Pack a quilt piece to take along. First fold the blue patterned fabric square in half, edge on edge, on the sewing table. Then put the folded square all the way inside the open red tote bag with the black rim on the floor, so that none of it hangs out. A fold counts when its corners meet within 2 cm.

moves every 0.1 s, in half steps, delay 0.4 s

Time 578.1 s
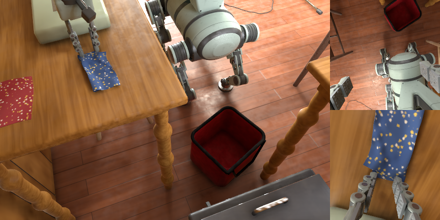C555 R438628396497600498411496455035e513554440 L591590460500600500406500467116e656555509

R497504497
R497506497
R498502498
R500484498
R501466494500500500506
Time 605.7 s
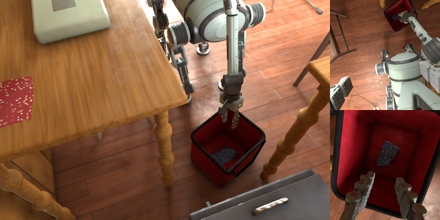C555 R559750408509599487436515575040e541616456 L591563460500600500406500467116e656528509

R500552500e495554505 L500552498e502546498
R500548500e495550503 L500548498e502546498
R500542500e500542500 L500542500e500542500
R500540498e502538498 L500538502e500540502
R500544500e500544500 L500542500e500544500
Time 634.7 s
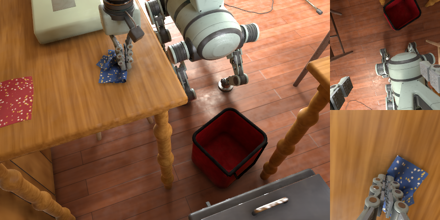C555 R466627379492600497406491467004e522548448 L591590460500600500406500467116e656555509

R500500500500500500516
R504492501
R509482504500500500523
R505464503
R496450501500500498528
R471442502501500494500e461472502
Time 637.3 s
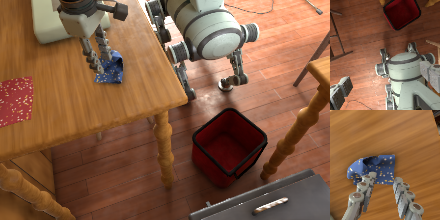C555 R454617370501600508474508404032e495547440 L591590460500600500406500467116e656555509

R500528500
R500516500
hold
hold
hold
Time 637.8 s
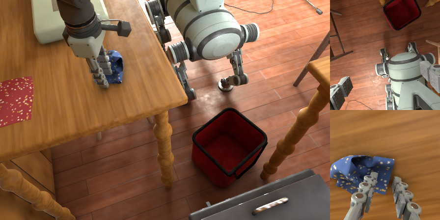C555 R454628368501600509488509401029e494553436 L591590460500600500406500467116e656555509

R501508504502500500492
R500508508502500500483
R502510511
R501510513
R501512513
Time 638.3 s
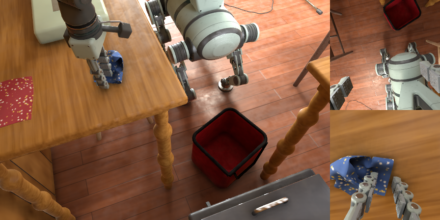C555 R454628368501600508488508401029e495554436 L591590460500600500406500467116e656555509

R501512513
R500510510504500499492
R500510508504500499493
hold
R500508502
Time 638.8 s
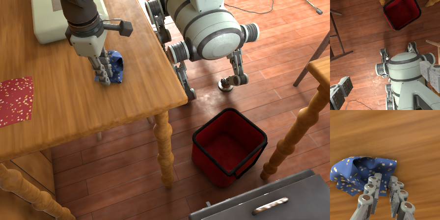C555 R454628369501600507488507401013e496552437 L591590460500600500406500467116e656555509

hold
hold
R500508502502502500490
hold
hold
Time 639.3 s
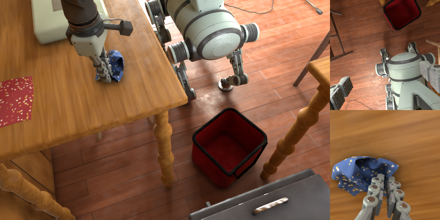C555 R455628370501600508489508401005e497552437 L591590460500600500406500467116e656555509

hold
R500498502498500500500
R501478504494500501500
R501458506492500500500
R501442506489500502500
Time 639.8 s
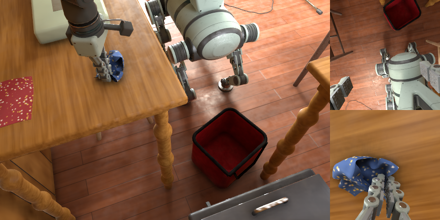C555 R454628371501600509488509401003e497552437 L591590460500600500406500467116e656555509

R498436498487498501500
R494432489487496501500
R492428480490494500500
R491428475490492500500
R490428471487490501500
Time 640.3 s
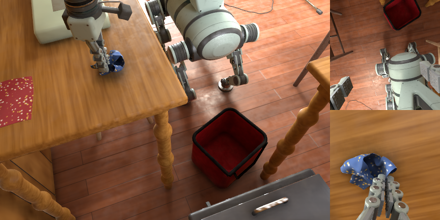C555 R455619372500600501488501401001e499546442 L591590460500600500406500467116e656555509

R488428469487490501500
R484436460485492501500
R477450448480496500500
R477466448480498500500
R483478457484500500500
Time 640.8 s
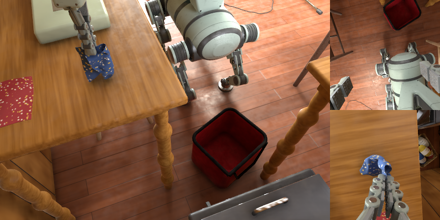C555 R452599365500600490496490401001e495541445 L591590460500600500406500467116e656555509

R490488471490500500500
R495496487
hold
hold
R500500500498500502500
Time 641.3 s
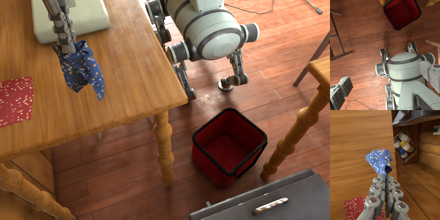C555 R447588353500597475499475403001e485543443 L591590460500600500406500467116e656555509

hold
R502500500500500500500
hold
hold
hold
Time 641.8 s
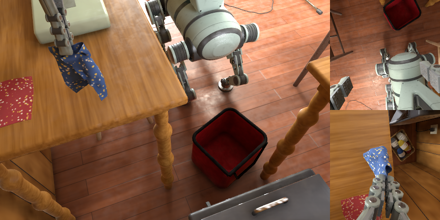C555 R446588352500597474499474403001e484544443 L591590460500600500406500467116e656555509

hold
hold
hold
hold
hold
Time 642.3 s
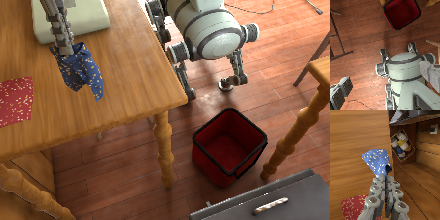C555 R447588352500597474499474403001e485544443 L591590460500600500406500467116e656555509

hold
hold
hold
hold
hold
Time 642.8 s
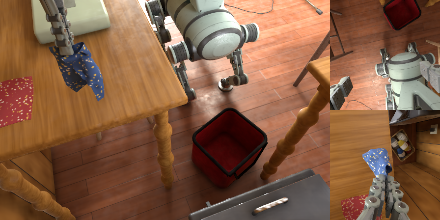C555 R447588352500597474499474403001e485544443 L591590460500600500406500467116e656555509

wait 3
Re512508492
Re522518484
Re524522483
Re520524482
R498500500e518526482
Re516528481
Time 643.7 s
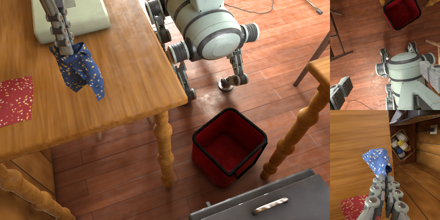C555 R447588352500597474499474403001e486544442 L591590460500600500406500467116e656555509

Re515530481
Re512530482
R495502505500508502500
R486502509501518504500
R477502513501528506500
